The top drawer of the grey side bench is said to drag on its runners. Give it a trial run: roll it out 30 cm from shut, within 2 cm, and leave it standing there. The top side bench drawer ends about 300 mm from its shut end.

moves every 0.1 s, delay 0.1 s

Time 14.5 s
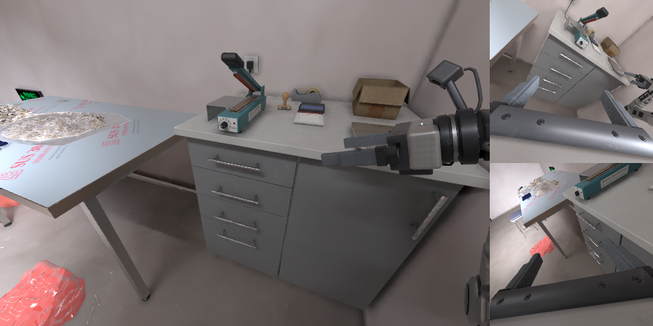C532 R540539324430543557566511574110e598583277 L410538297556530577581460457110e387577210

hold
L505503505499499499500
L514507512498498498500
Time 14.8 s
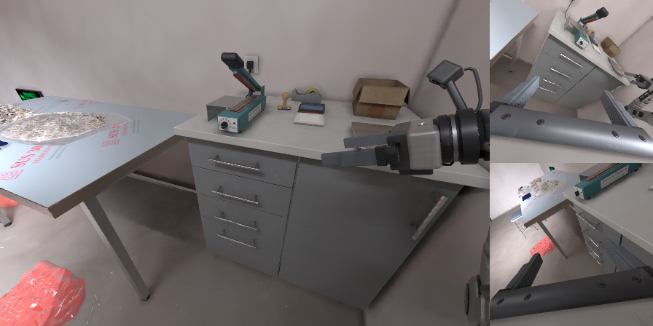C532 R540538324430543557566511574110e598583277 L410538297556530577581460457110e387577210

L524512521497497496500
L532516528495496494500
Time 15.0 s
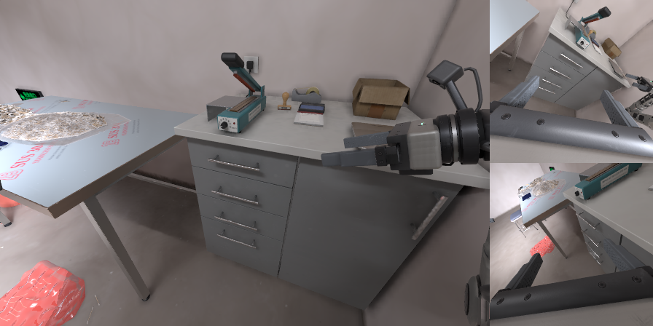C532 R540539324430543557567511574110e598583277 L414540301555531577581457459110e387577211

L536518532494495493500
L538519533494495493497e515511526
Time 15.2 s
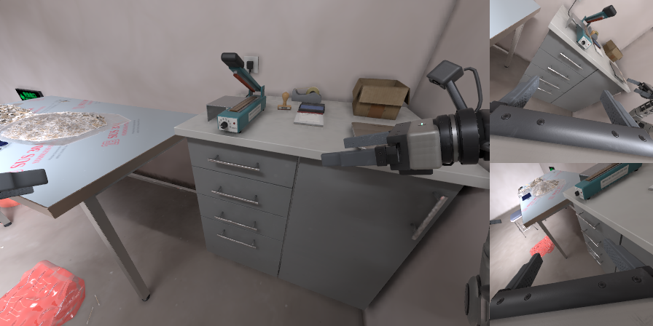C532 R540539324430543557567511574110e598583277 L421544307554532578580452464110e389579214

L537519533494494493500e519513528
L537519533494494492490
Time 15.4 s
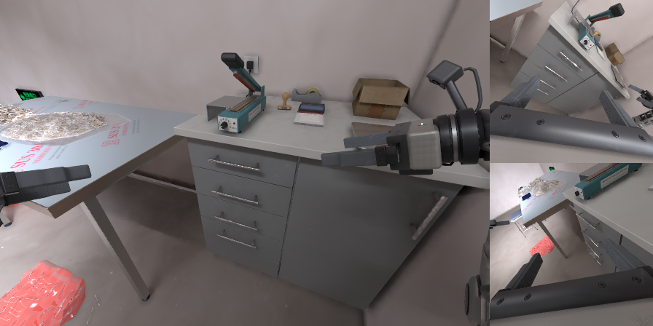C532 R540539324430543557567511574110e598583277 L429548314553532578578446469107e392581220

L537519534494494492500
L536520535494493492491
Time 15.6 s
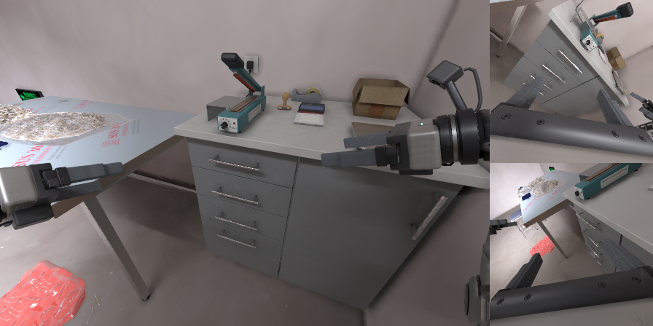C532 R540539324430543557567511574110e598583277 L437552321551533579576440475097e396584226

L536520534493493491500
L536520534493493491489
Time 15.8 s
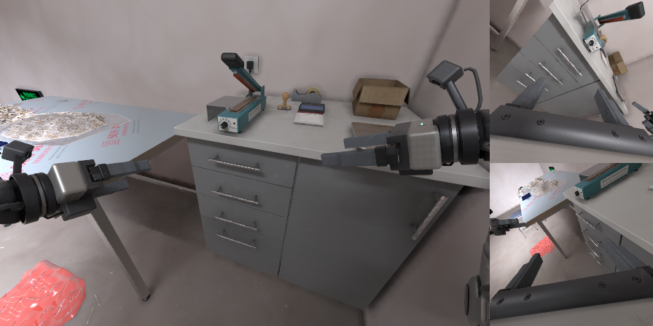C532 R540539324430543557567511574110e598583277 L445556329549534580574435482088e401586232

L535520535493493490500
L534520536493492490488
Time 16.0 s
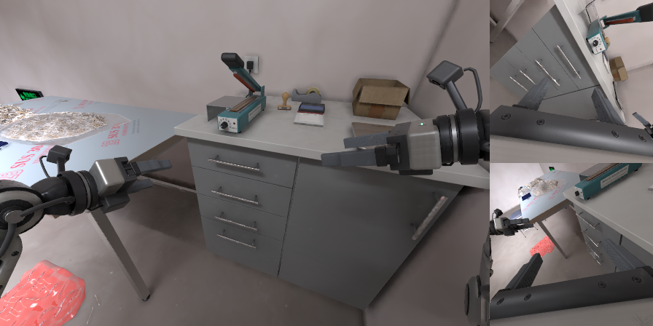C532 R540539324430543557567511574110e598583277 L453560336548534581570429489077e408588238

L534520536493491490500
L534521536492491489486
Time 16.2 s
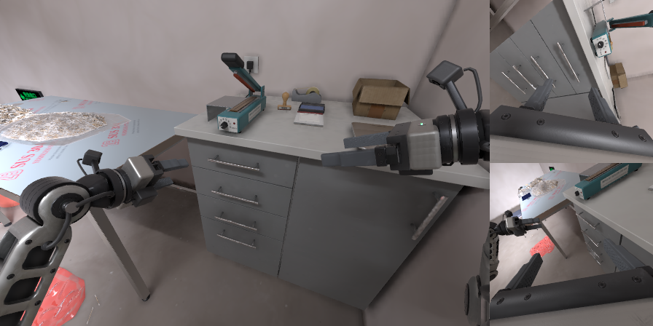C532 R540539324430543557567511574110e598583277 L460564344546535582565424496065e416589243

L533521537492491488500
L531521537492490487487
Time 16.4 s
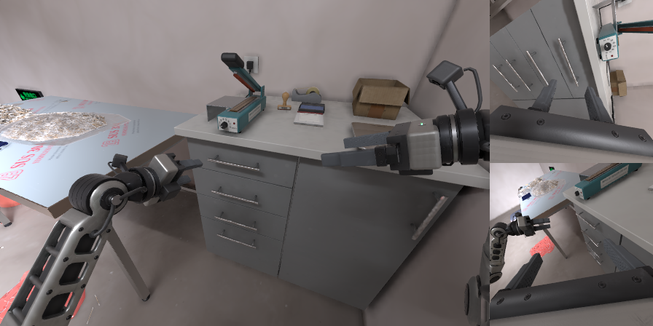C532 R540539324430543557567511574110e598583277 L467569352544536582558419505051e424590248

L530521535492490487500
L527520534492490487497e527489519
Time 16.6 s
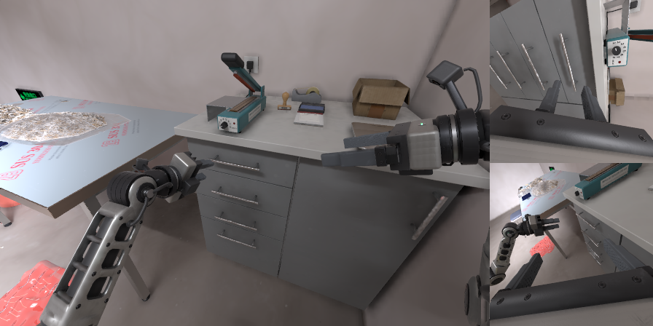C532 R540539324430543557567511574110e598583277 L474573359541537583549414514038e433589252

L523518533492489487500e515483520
L518517531492489486500e511481520
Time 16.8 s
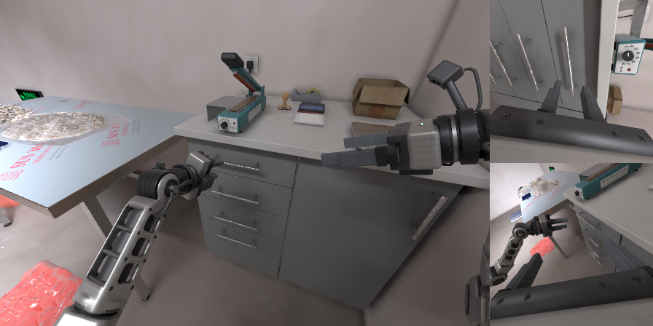C532 R540539324430543557567511574110e598583277 L480577367539538584540411522035e439587256

L515514526493490487500e511482517
L510512521494491489500e510484514
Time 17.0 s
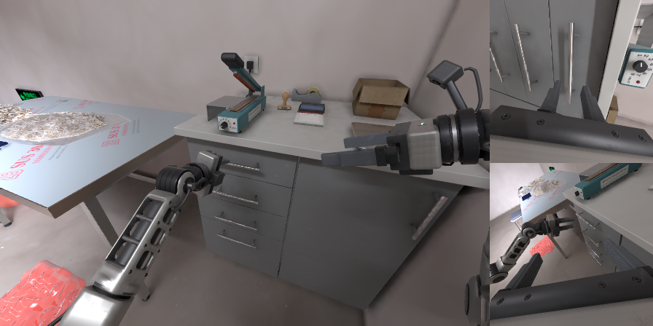C532 R540539324430543557567511574110e598583277 L484580373536539585529409529035e442583261

L506508515495493491500e508487511
L504506511496495494500e505490508
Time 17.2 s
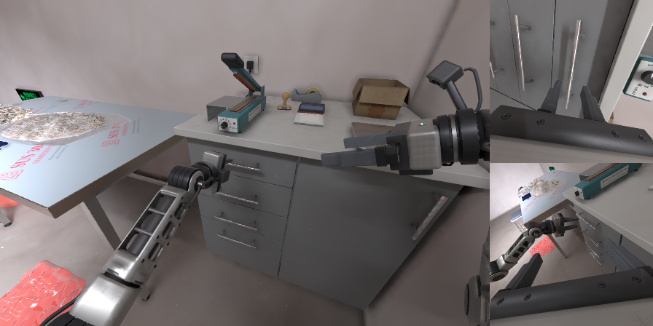C532 R540539324430543557567511574110e598583276 L486583378533540585518408536035e444578265

L502504506498497496500e503495505
hold
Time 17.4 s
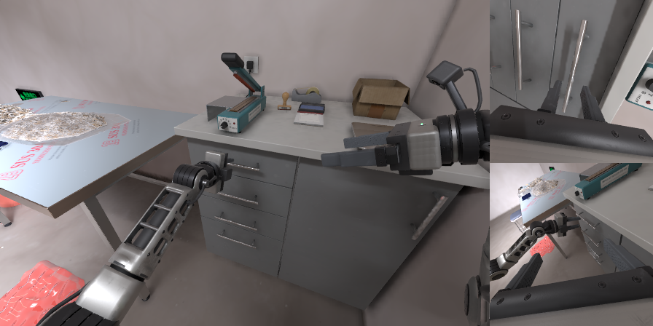C532 R540539324430543557567511574110e598583276 L487583379533540585515409537035e445577266

L500501500
hold
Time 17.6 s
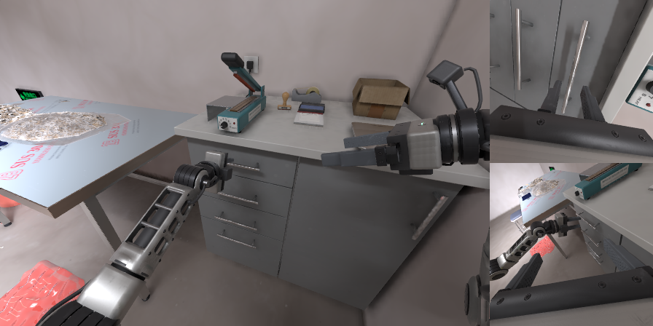C532 R540539324430543557566511574110e598583277 L487583379532540586514408538035e445577266

hold
Le494497502
L500500500e485492505
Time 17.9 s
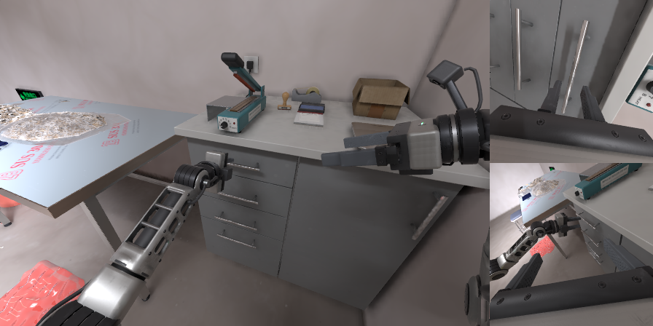C532 R540538324430543557566511574110e598583277 L487584379532540586514408538035e445577266

Le480488507
Le480486507
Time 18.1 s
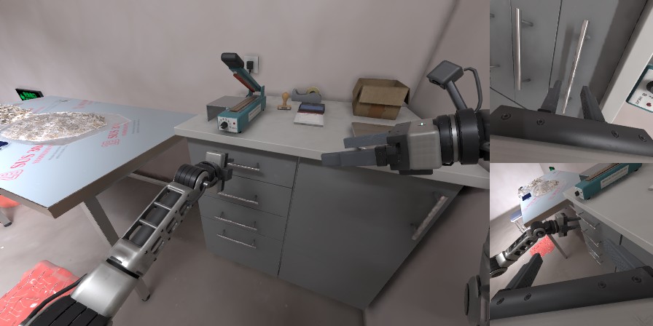C532 R540539324430543557566511574110e598583277 L487584379532540586514408538035e442575267

Le481484507
Le482483507
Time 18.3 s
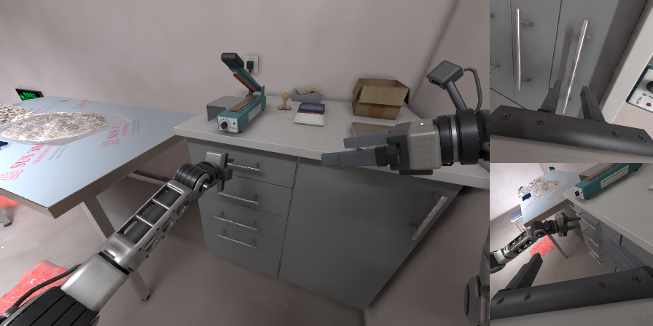C532 R540539324430543557566511574110e598583277 L487584379532540586514408538035e438572268

Le484482507
Le486481507
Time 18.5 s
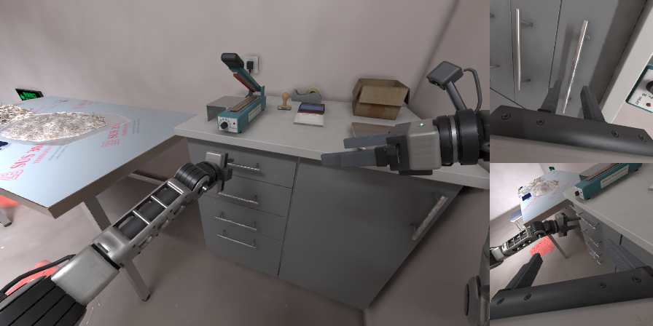C532 R540539324430543557567511574110e598583276 L487584379532540586514408538035e434569270

L502500502e492481507
L505505509e506484509
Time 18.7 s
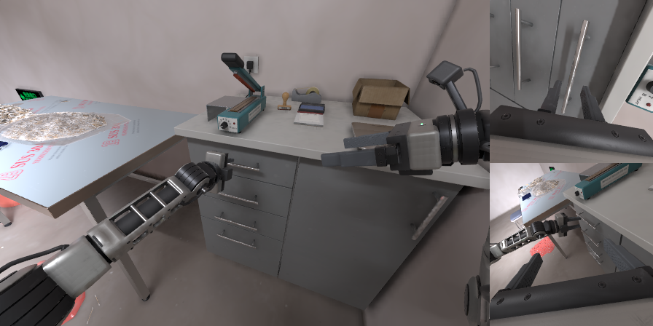C532 R540539324430543557566511574110e598583277 L487584379532540586514408538035e431565271

L509509517e522487510
L510510519499500500500e530489510
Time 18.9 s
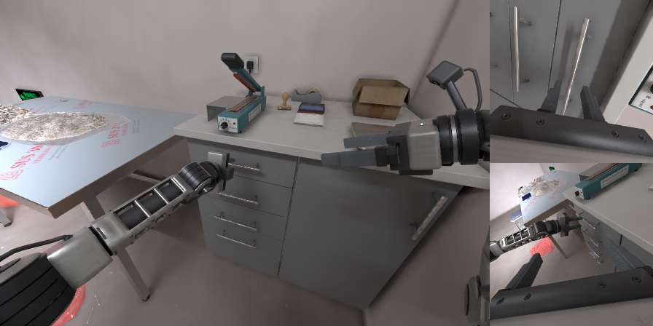C532 R540539324430543557567511574110e598583277 L488585382532540586514408538035e432561273

L509508517
L506506513
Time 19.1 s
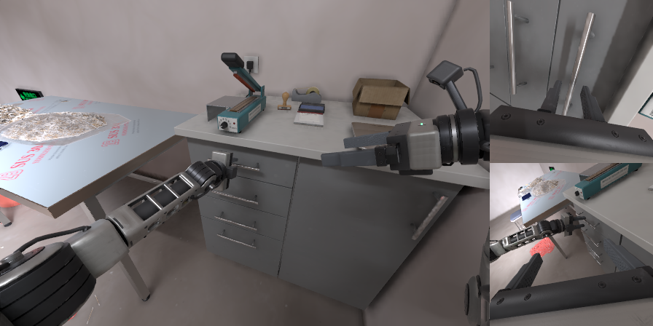C532 R540539324430543557567511574110e598583277 L490587386532541585514409538035e438559275

L504504509
L502502505
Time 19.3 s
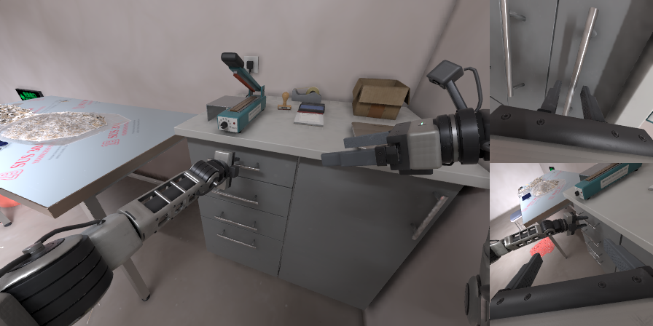C532 R540538324430543557567511574110e598583277 L491588389532541585514409538035e444556276

hold
hold
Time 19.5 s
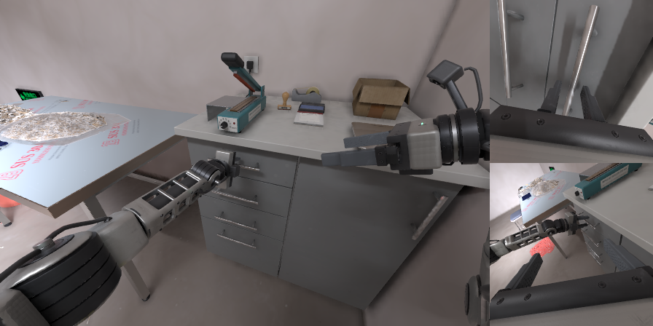C532 R540538324430543557567511574110e598583277 L492588390532541585514409538035e447555276

L500500500500500500465
hold
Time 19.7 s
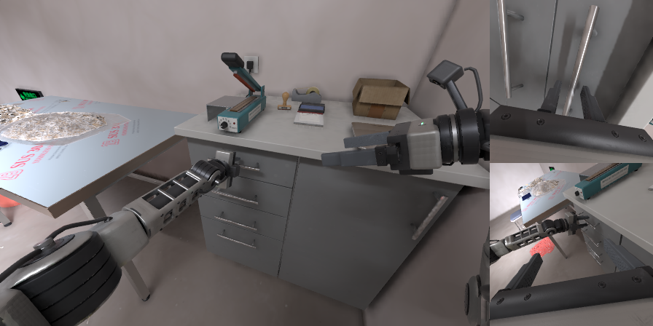C532 R540538324430543557567511574110e598583277 L492588390532541585514409538034e447555276

hold
hold
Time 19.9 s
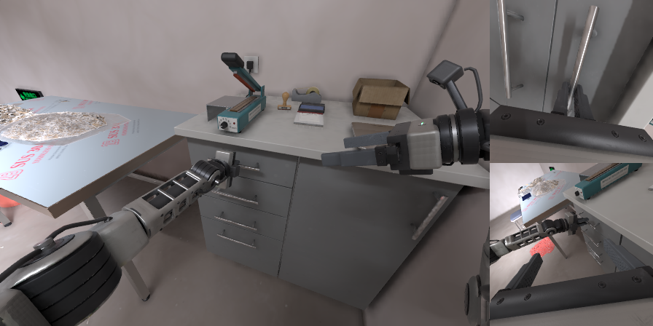C532 R540538324430543557566511574110e598583277 L492588390532541585514409538012e447555277

L500500499
L498500494
L495501488
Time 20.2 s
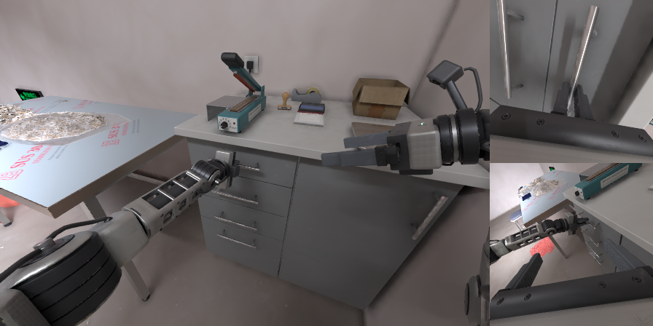C532 R540539324430543557566511574110e598583277 L492588390532541585514409538012e447555276

L492501479
L489501471e458519487
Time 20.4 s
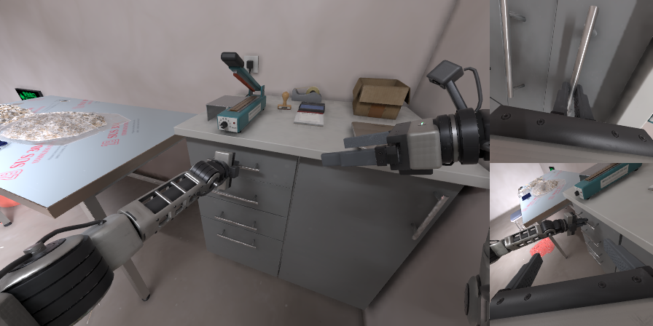C532 R540539324430543557566511574110e598583276 L491588388532541586514409538012e443557275

L487501464e454520482
L485500460
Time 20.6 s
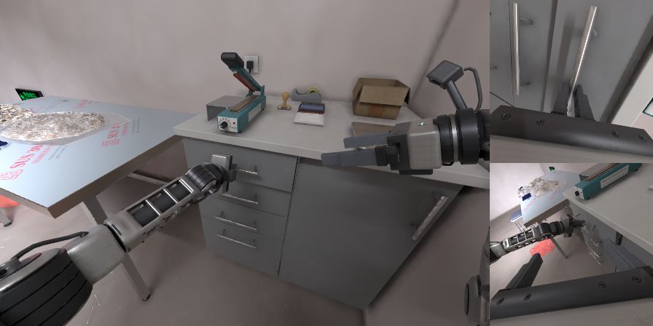C532 R540539324430543557566511574110e598583277 L488588380531541586514409538012e430564271

L485500458
L485500458
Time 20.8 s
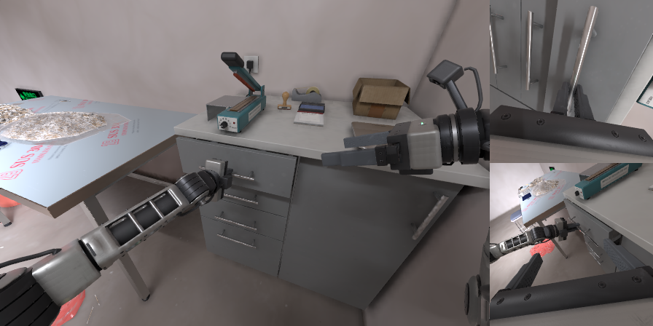C532 R540538324430543557566511574110e598582277 L486588374531541586514409538012e425566268

L485500459
L485500458e469510473
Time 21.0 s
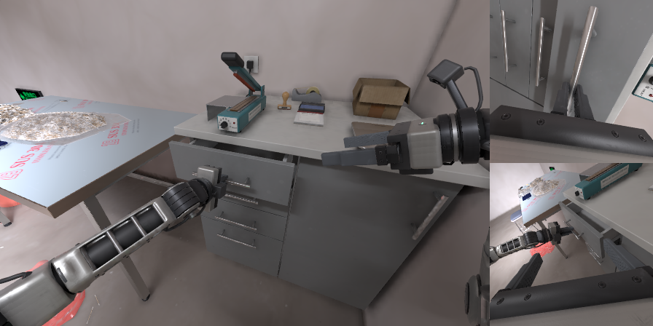C532 R540538324430543557566511574110e598582277 L482588365531541586514409538012e418570263

L485500458e470508472
L485501458e479518467
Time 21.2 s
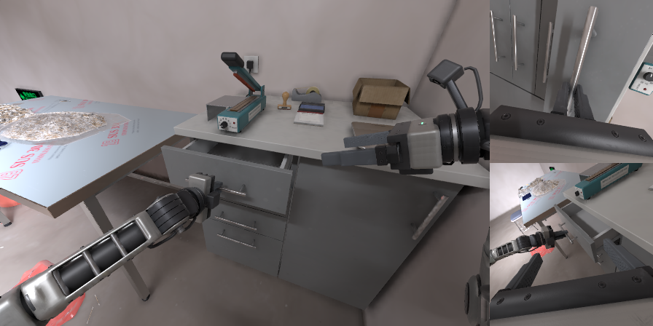C532 R540538324430543557566511574110e598583277 L479588356531541586514409538012e412573257

L485501458e491533459
L485501458e499537454
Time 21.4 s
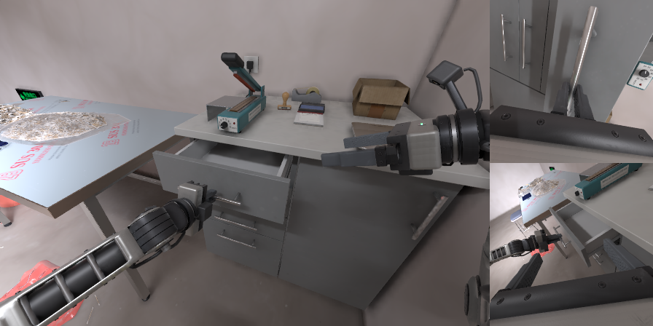C532 R540539324430543557566511574110e598583276 L475588347531541586514409538012e407577250

L485501458e500531454
L486501459e497522456
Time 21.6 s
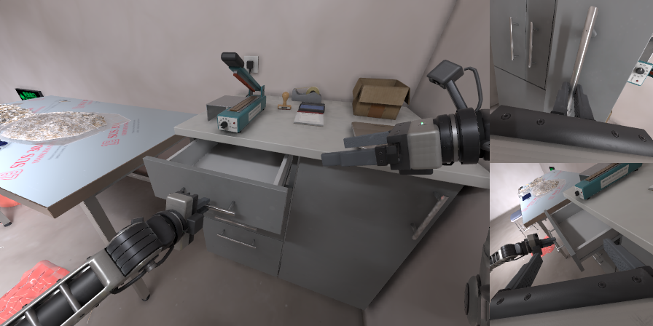C532 R540538324430543557566511574110e598583277 L472588338531541586514409538012e407585241

L488501464e495514463
L490501471e494508470
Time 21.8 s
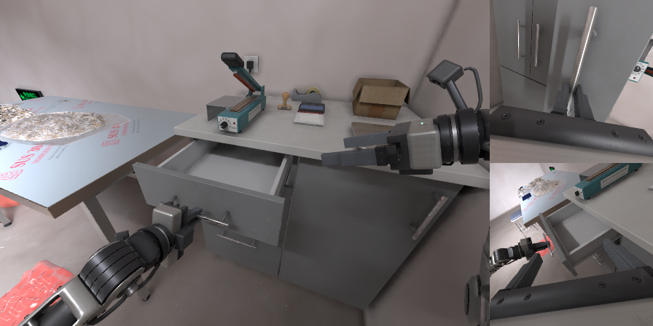C532 R540538324430543557566511574110e598583277 L469588330532541586514409538012e406590232

L493501479e495504478
L496501485
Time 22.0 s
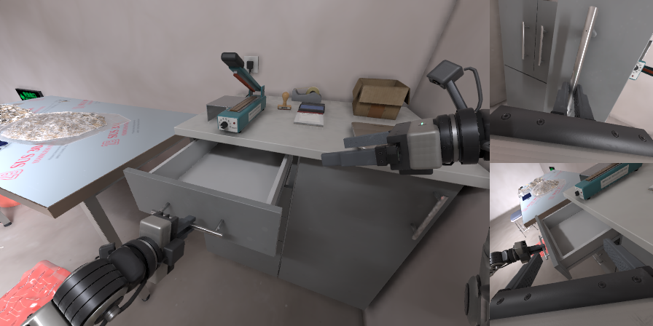C532 R540538324430543557566511574110e598583277 L466588323532541586514409538012e405591225

L498501492
L500501496
